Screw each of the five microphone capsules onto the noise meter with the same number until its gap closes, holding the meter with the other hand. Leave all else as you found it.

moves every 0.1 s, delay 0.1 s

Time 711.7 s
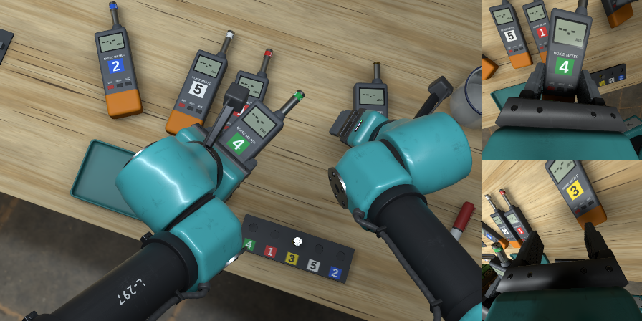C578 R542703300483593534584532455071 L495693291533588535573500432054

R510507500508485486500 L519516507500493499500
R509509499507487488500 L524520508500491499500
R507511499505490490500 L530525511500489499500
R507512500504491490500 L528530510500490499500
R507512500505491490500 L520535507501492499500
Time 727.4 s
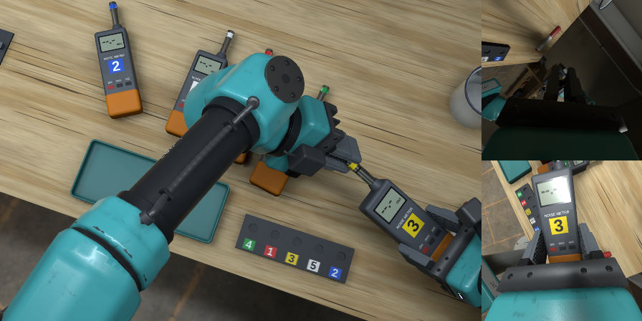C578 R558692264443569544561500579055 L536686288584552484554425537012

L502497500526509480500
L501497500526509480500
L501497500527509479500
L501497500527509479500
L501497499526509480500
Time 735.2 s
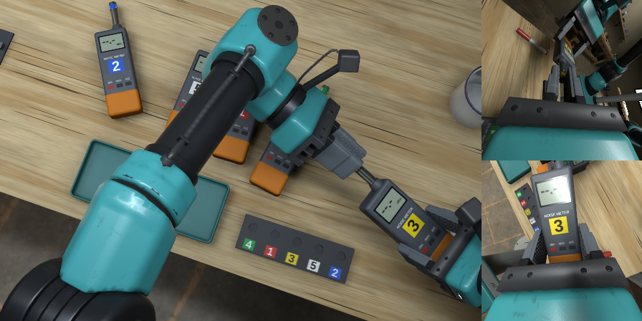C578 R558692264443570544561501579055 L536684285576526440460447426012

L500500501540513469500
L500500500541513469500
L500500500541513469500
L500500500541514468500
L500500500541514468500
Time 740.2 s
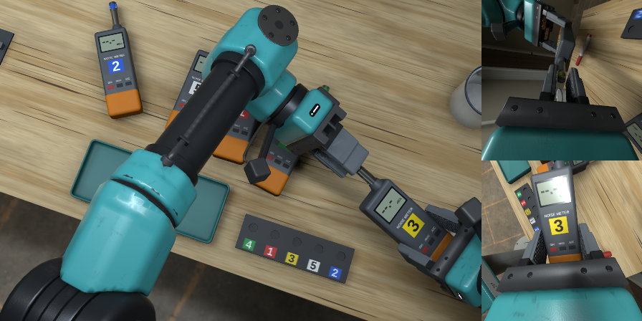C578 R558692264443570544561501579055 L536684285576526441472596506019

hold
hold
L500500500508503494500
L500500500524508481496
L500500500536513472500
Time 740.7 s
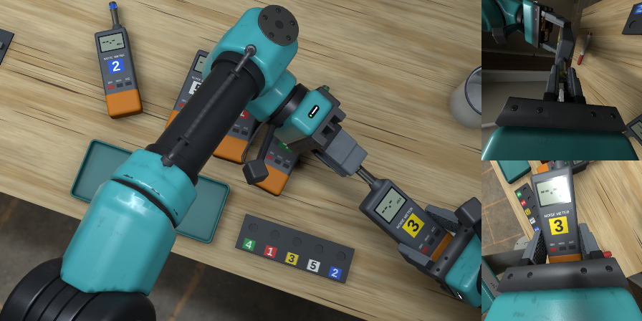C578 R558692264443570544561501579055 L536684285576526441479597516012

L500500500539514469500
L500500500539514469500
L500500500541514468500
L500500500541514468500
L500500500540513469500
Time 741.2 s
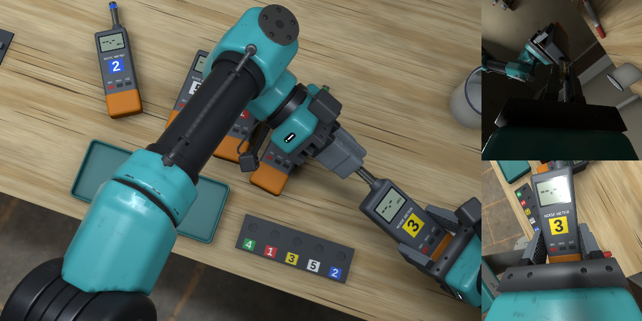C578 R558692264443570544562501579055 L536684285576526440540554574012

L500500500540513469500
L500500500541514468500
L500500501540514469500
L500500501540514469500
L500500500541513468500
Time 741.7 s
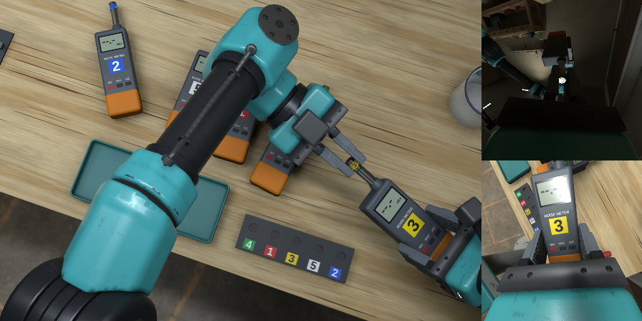C578 R558692264443570544562501579055 L536684285576526440565462566012

L500500500540513469500
L500500500541514468500
L500500501540514469500
L500500500540513469500
L500500500540513469500
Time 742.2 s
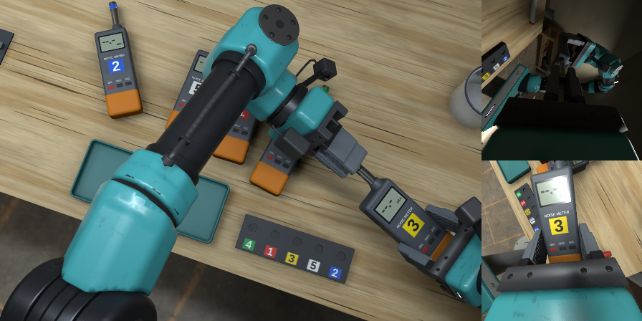C578 R558692264443570544562501579055 L536684285576526440536407505012

L500500500540514468500
L500500501540514469500
L500500501541514468500
L500500500541514468500
L500500500540513468500
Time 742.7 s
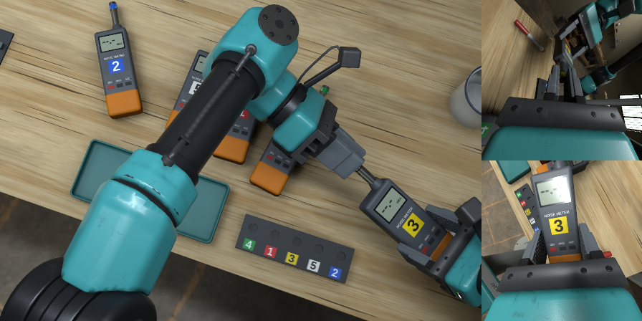C578 R558692264443570544562501579055 L536684285576526440469434432012

L500499500540513469500
L500500500541514469500
L500500500541514468500
L500500500540513468500
L500500501541513469500
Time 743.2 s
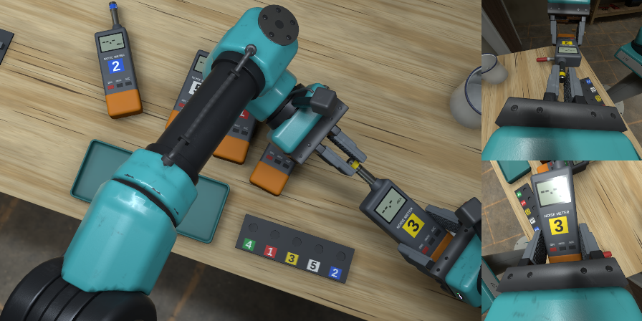C578 R558692264443570544561501579055 L536684285576525440435524428012

L500500501540513469500
L500500500537513471500
L500500500524508481500
L500500500509502493500
hold
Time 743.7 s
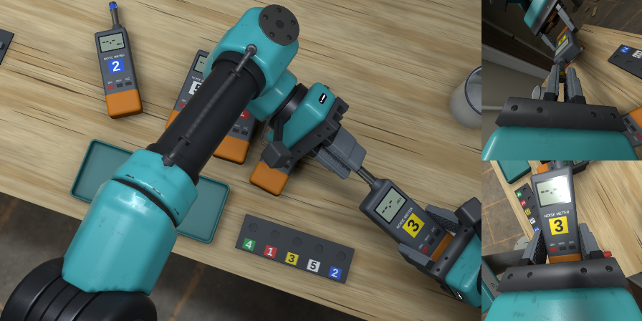C578 R558692264443570544561501579055 L536684285576526440450581471012

hold
L500500500500500500510
L500500500500500500507
hold
hold
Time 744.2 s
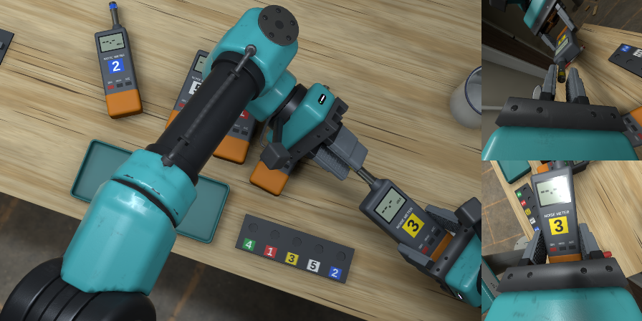C578 R558692264443570544561501579055 L536684285576526440450582472019

L500499500497499502500
L500499500483494513500
L500500500468489524500
L500500500461487530500
L500500500460486532500
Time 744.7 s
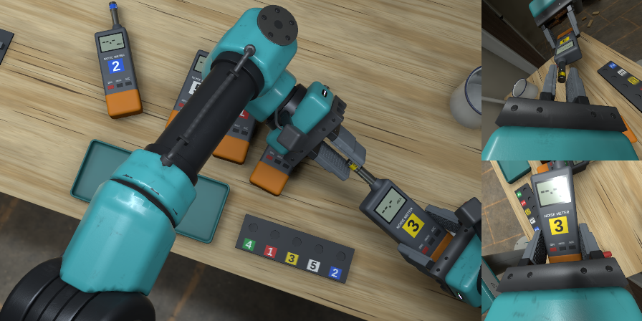C578 R558692264443570544561501579055 L536684285576525441438554443019

L500500500460486531500
L500500500460486531500
L500501501459486532500
L500500500460486531500
L500500500460486531500
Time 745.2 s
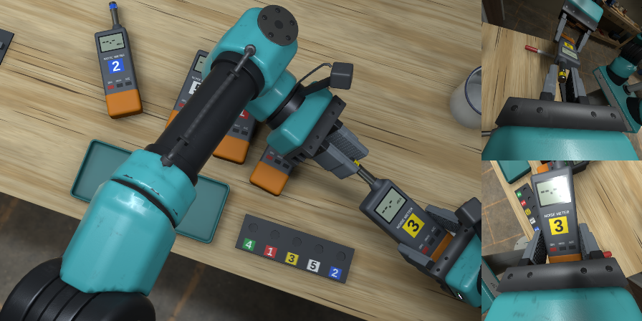C578 R558692264443570544561501579055 L536684285576526441451463421019

L500499500459486531500
L500500500459486532500
L500500500460487531500
L500500500459486531500
L500501500460486531500
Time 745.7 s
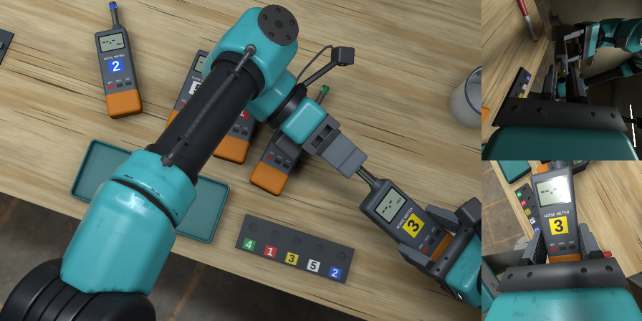C578 R558692264443570544561501579055 L536684285576526441510405471019

L500500500460486531500
L500500500460486531500
L500500500459486531500
L500500500460487531500
L500500500460487531500
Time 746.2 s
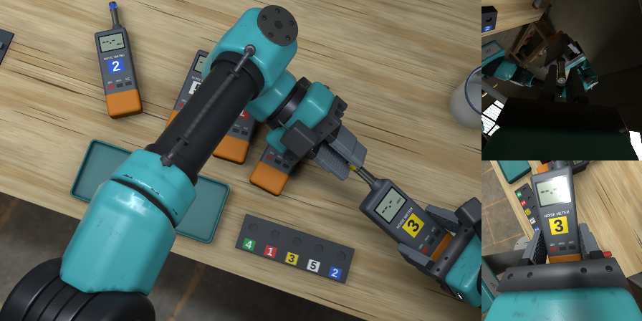C578 R558692264443570544561501579055 L536684285576526441556428541019

L500500500459486532500
L500500500460486531500
L500500500460486531500
L500500500460486531500
L500500500459486532500
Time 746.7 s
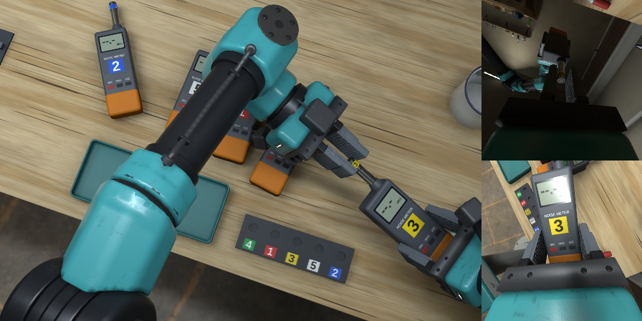C578 R558692264443570544561501579055 L536684285576526440555523580019

L500500500459486532500
L500500500459486532500
L500500500460486531500
L500500500460486532500
L500500500460486531500
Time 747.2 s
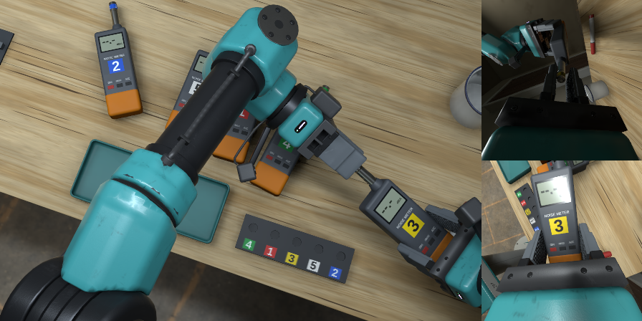C578 R558692264443570544561501579055 L536684285576526440501591540019

L500499500470489523500
L500500500487495510500
L500500500
L500500500500500500489
hold
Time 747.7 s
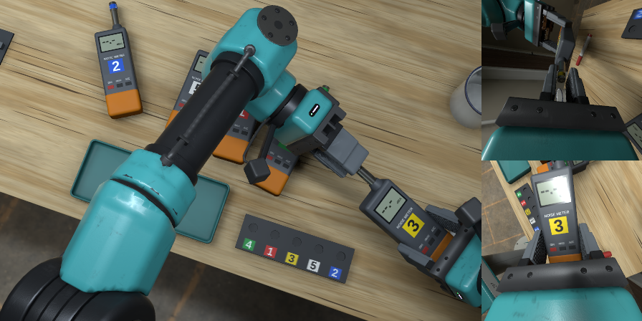C578 R558692264443570544561501579055 L536684285576526441472596506018

hold
hold
hold
L500500500510504492500
L500500500527510479500
L500500500537513471500
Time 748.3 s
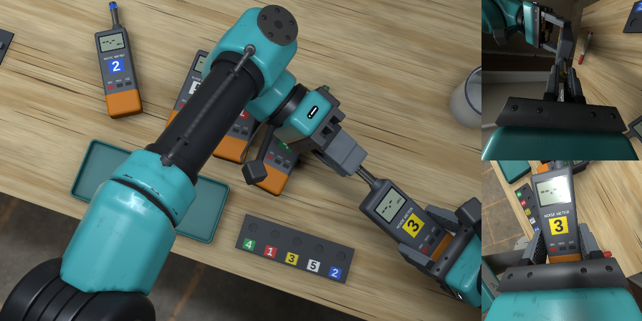C578 R558692264443570544562501579055 L536684285576526441482597518012

L500500500540513469500
L500500500540514469500
L500500500540514469500
L500500500540514469500
L500500500540513469500
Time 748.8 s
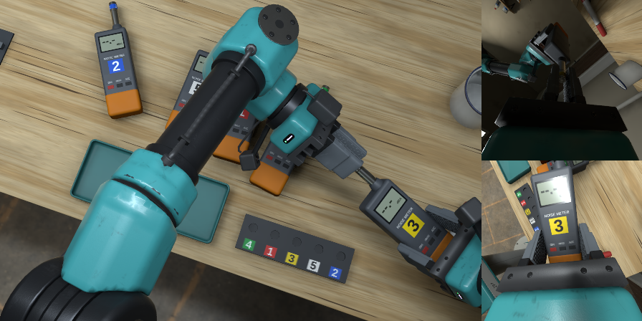C578 R558692264443570544562501579055 L536684285576526440542551575012

L500500500540513469500
L500500500540514469500
L500500500541514468500
L500500500541514468500
L500500500541514468500
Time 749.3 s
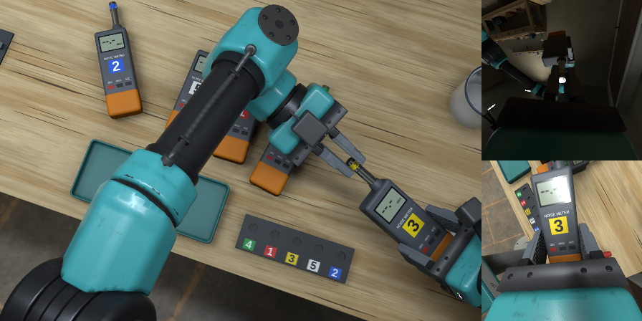C578 R558692264443570544561501579055 L536684285576526440565469569012

L500500501541513468500
L500500501540513469500
L500500500541514469500
L500500500540514468500
L500500500540514468500
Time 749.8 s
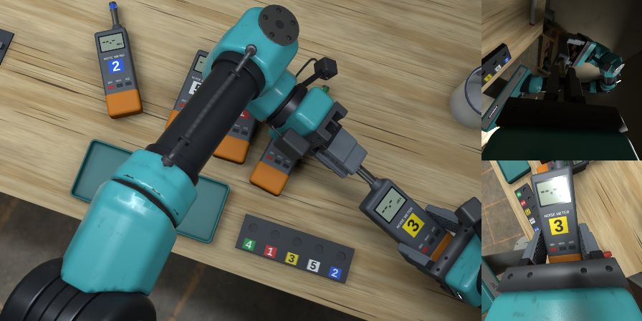C578 R558692264443570544562501579055 L536684285576526440529404495012

L500500501541513468500
L500500500540513469500
L500500500540514469500
L500500500541514469500
L500500500541514468500
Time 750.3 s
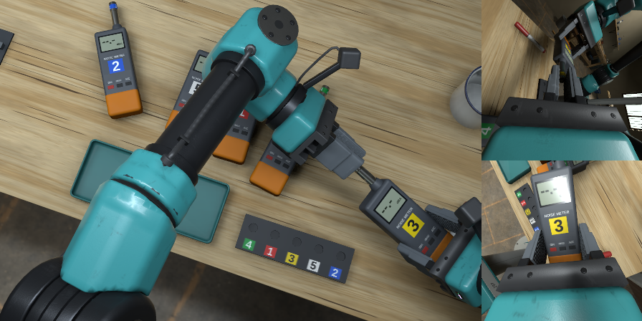C578 R558692264443570544562501579055 L536684285576526440467437430012

L500500500540514468500
L500500501540513469500
L500500500541513469500
L500500500541514468500
L500500500540514469500
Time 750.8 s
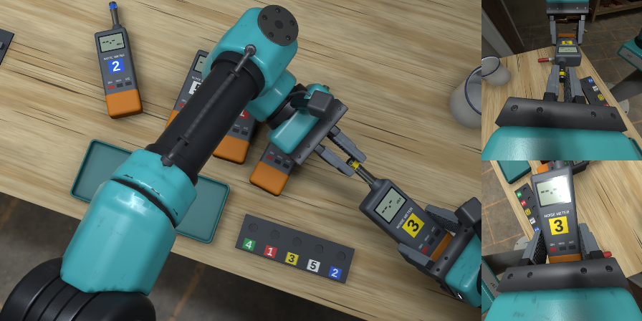C578 R558692264443570544561501579055 L536684285576526440435527429012

L500500500541513468500
L500500500535511473500
L500500501520507484500
L500500501506502495500
L500500500
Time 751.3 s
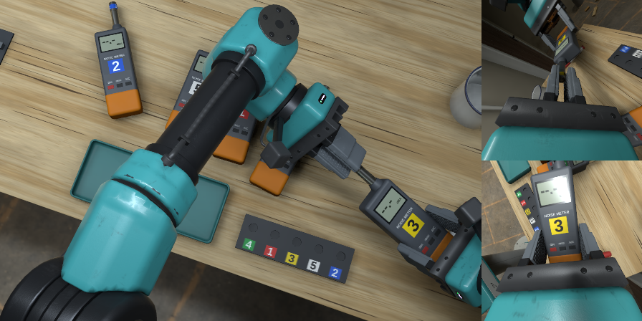C578 R558692264443570544561500579055 L536684285576526440450582472012

hold
L500500500500500500510
L500500500500500500507
hold
hold
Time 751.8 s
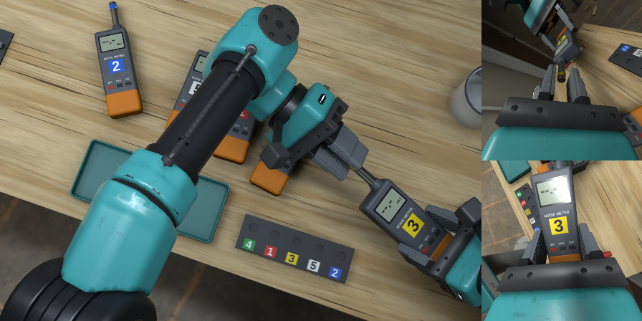C578 R558692264443570544561501579055 L536684285576526440450582473019

L500500500495498504500
L500500500480493515500
L500500500466488526500
L500500500461486531500
L500499500460486531500
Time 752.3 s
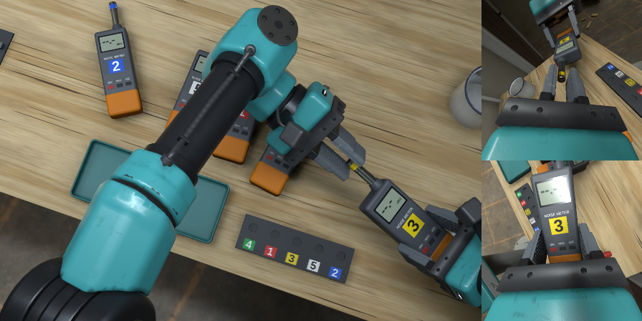C578 R558692264443570544561501579055 L536684285576526441437552442019

L500500500459486532500
L500500501460486531500
L500500500460486531500
L500500500460486531500
L500500500460487531500
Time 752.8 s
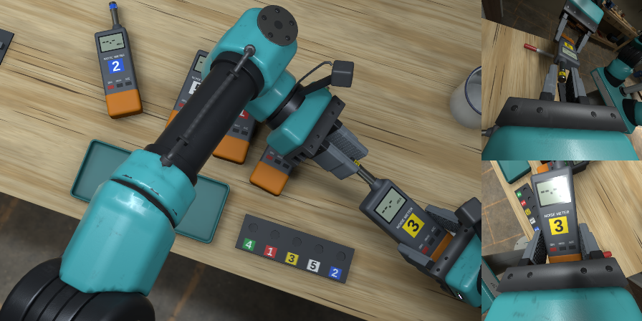C578 R558692264443570544561501579055 L536684285576526441453459422019

L500500500459486531500
L500500500460486531500
L500500500459486532500
L500500500460486531500
L500500500460486531500
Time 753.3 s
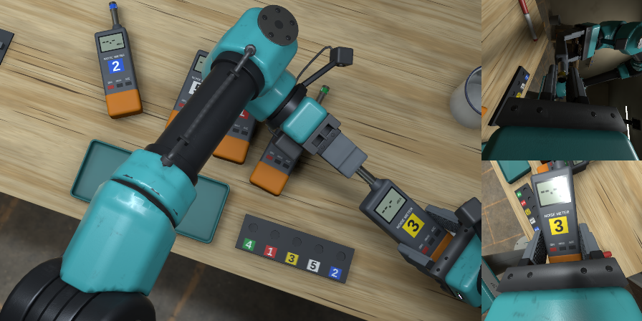C578 R558692264443570544561501579055 L536684285576526441512404474019

L500500500460486531500
L500500500459486531500
L500500500459486531500
L500500500459486532500
L500500500459486532500
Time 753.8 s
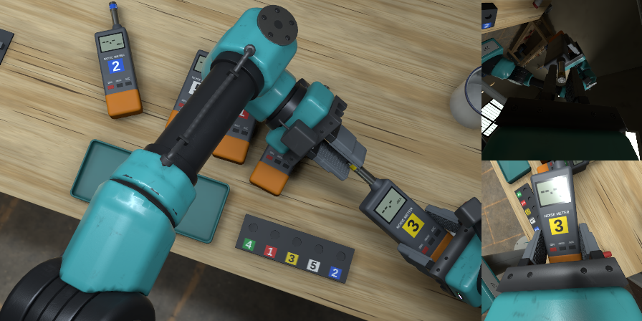C578 R558692264443570544561501579055 L536684285576526441560437549019

L500500500459486531500
L500500500459486531500
L500500500460486531500
L500500500460486531500
L500500500460487531500
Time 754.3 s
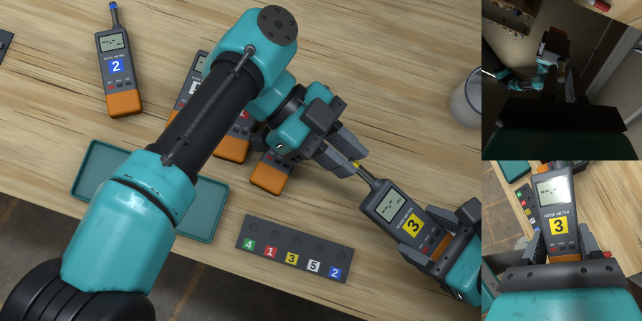C578 R558692264443570544561501579055 L536684285576526441553527580019

L500500500460487531500
L500500500460486531500
L500500500460486531500
L500500500459486532500
L500500500461487531500
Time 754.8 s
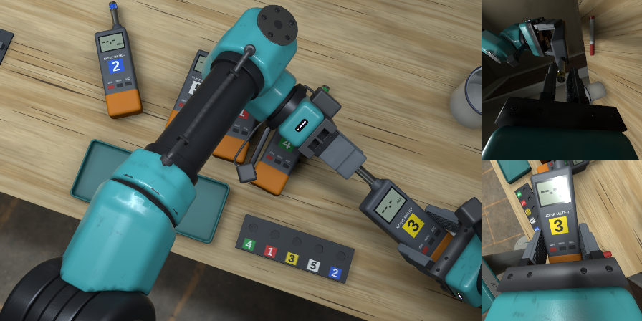C578 R558692264443570544561501579055 L536684285576525440499593538019

L500499500473491521500
L500500500490496508500
L500500500498499502500
L500500500500500500489
hold
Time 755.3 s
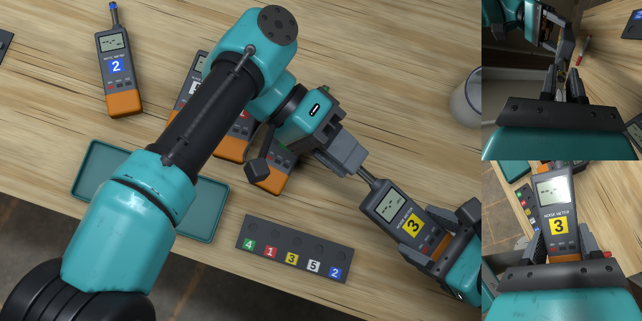C578 R558692264443570544561501579055 L536684285576526441472596506019

hold
hold
L500500500501500499500
L500500500514505489496
L500500500530510477500
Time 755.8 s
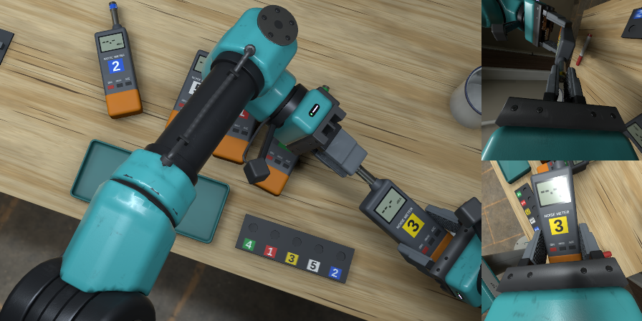C578 R558692264443570544561501579055 L536684285576526441475596509012

L500500500538513471500
L500500500540514469500
L500500500540514469500
L500500500540514469500
L500500500541514468500
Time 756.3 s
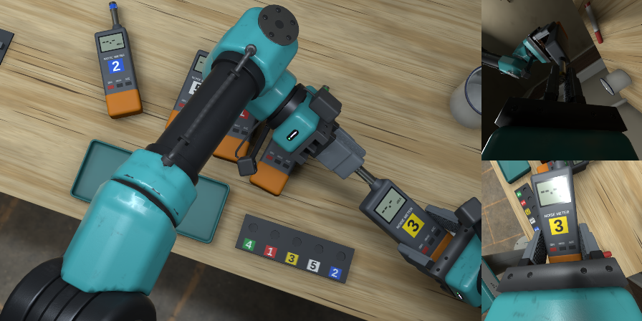C578 R558692264443570544561501579055 L536684285576526440533564570012

L500500500540514468500
L500500500540513469500
L500500500541513468500
L500500500541514469500
L500500501540514469500
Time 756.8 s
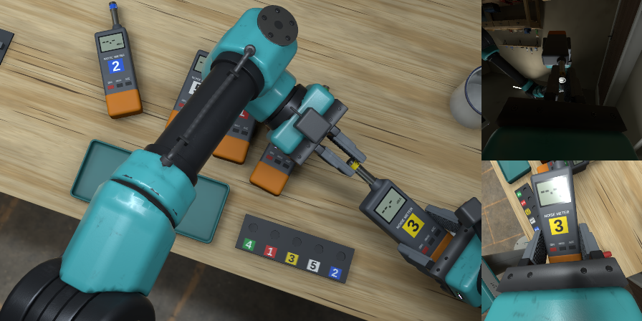C578 R558692264443570544561500579055 L536684285576526441565473571012

L500500501540514469500
L500500500541514468500
L500500500540513469500
L500500500540513468500
L500500500540513469500
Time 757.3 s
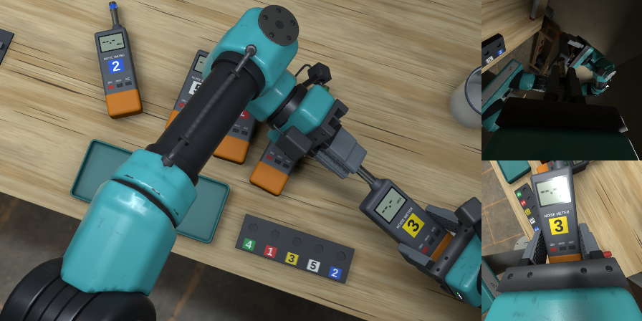C578 R558692264443570544562501579055 L536684285576526440538408508012

L500500501540514469500
L500500501540514469500
L500500500540514468500
L500499500541514468500
L500500500540513469500
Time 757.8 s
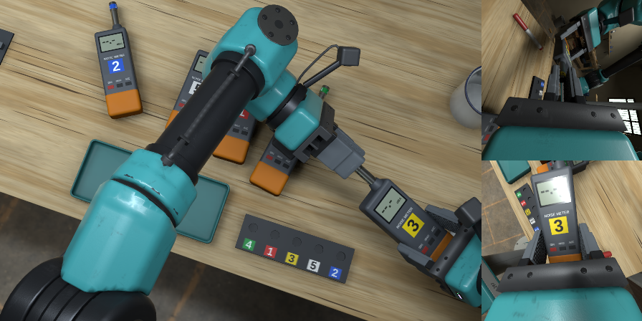C578 R558692264443570544562501579055 L536684285576526440475426437012

L500500500540513469500
L500500500540514469500
L500500500540514469500
L500500500541514468500
L500500500541513468500
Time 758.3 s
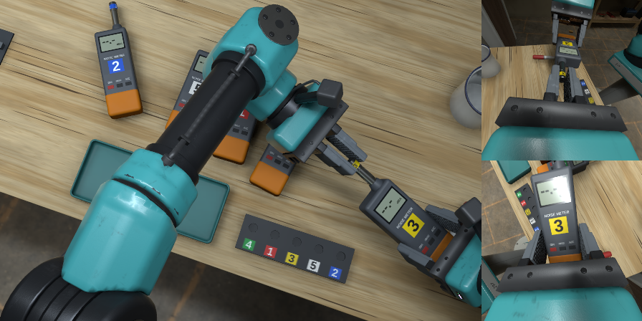C578 R558692264443569544561501579055 L536684285576526440436512424012

L500500501541513468500
L500500501540513469500
L500500500532511475500
L500500500517505487500
L500500500505501496500
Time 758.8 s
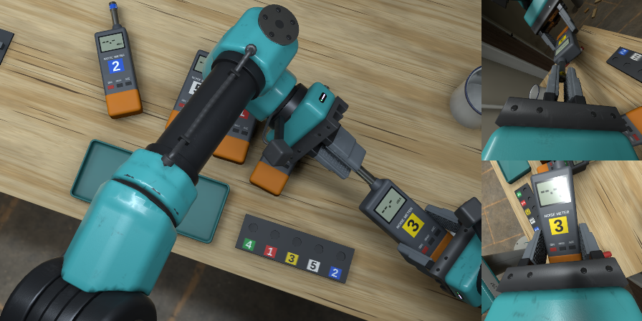C578 R558692264443570544561500579055 L536684285576526440450581471012

hold
hold
L500500500499500500510
L500500500500500500507
hold
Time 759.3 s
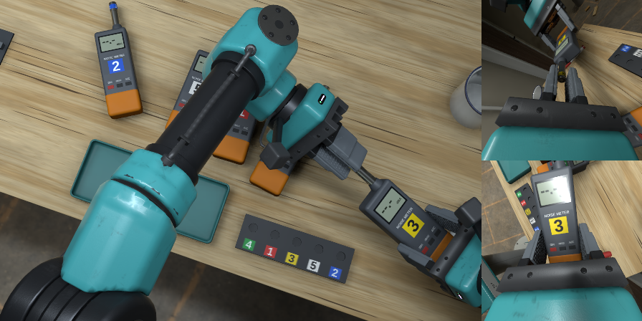C578 R558692264443570544561501579055 L536684285576526440450582472020

hold
L500500500492497506500
L500500500476492518500
L500500500464488527500
L500500500460486531500
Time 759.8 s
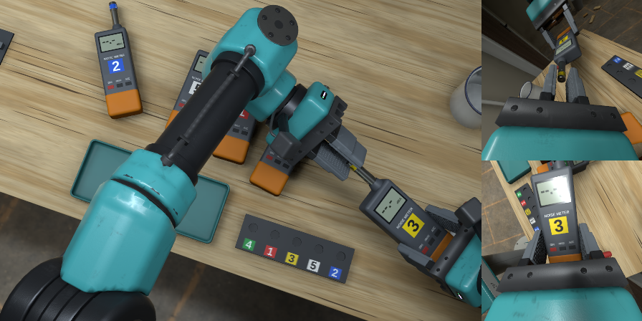C578 R558692264443570544561501579055 L536684285576525440440564451019

L500500500461486531500
L500500500461487531500
L500500500460487531500
L500500500459486531500
L500500500460486531500
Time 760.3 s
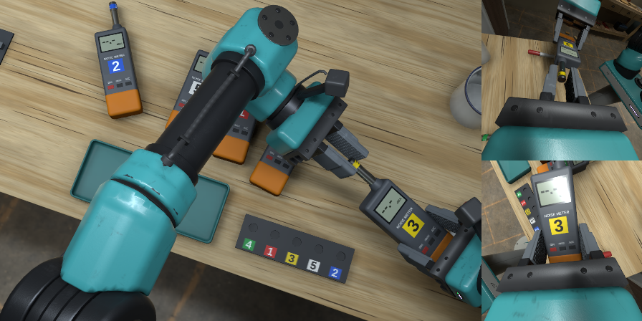C578 R558692264443570544561501579055 L536684285576526440446475420019

L500500501460486531500
L500499500460486531500
L500500500460486532500
L500500500461487531500
L500500500460486531500
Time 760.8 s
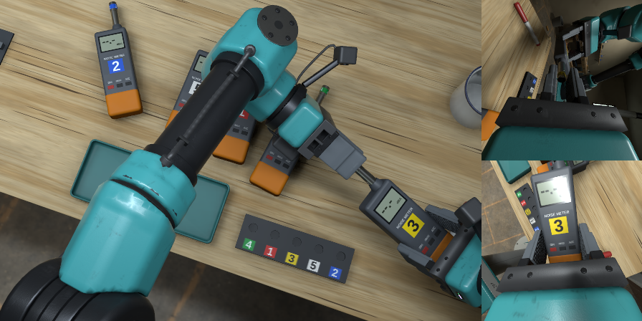C578 R558692264443570544561501579055 L536684285576526441501408460019

L500500500460486530500
L500500500460487530500
L500500500460487531500
L500500500460486531500
L500500500460486531500
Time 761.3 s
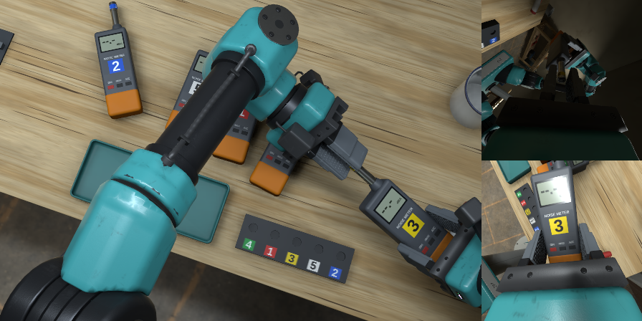C578 R558692264443570544561501579055 L536684285576526440554424536019

L500500500460486531500
L500500500460486531500
L500500500460486531500
L500500500460486531500
L500500500460486531500
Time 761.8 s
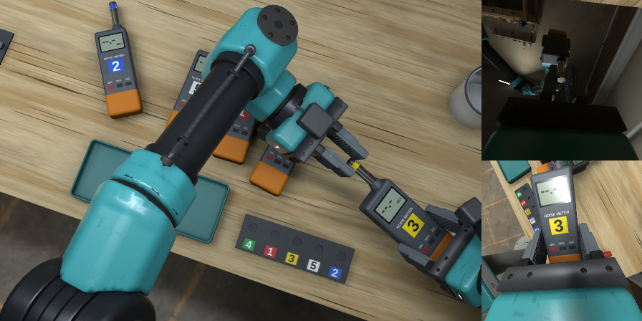C578 R558692264443570544561501579055 L536684285576526441560508580019

L500500500460486531500
L500500500460486531500
L500500500460486531500
L500500500460487531500
L500500500467489526500
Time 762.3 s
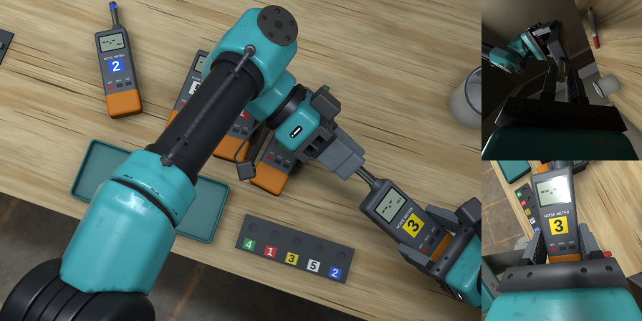C578 R558692264443570544561501579055 L536684285576526441518579558019

L500500500483494513500
hold
hold
L500500500500500500481
hold
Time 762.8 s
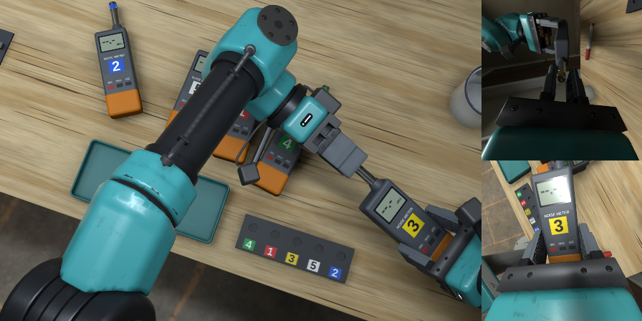C578 R558692264443570544561501579055 L536684285576526441493595531019

hold
hold
L500500500508503494500
L500500500524508482500
L500500500535512473500
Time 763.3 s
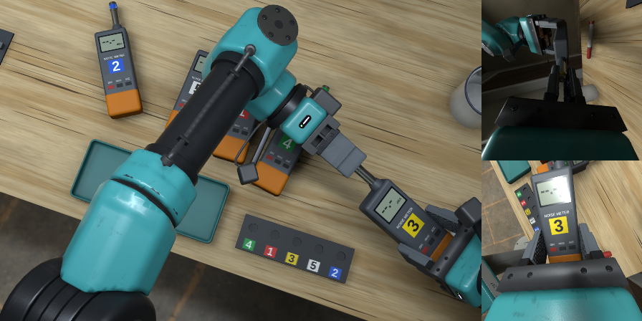C578 R558692264443570544562501579055 L536684285576526440500592540012

L500500500539514469500
L500500500540514469500
L500500500540513469500
L500500500540513468500
L500500500540514469500
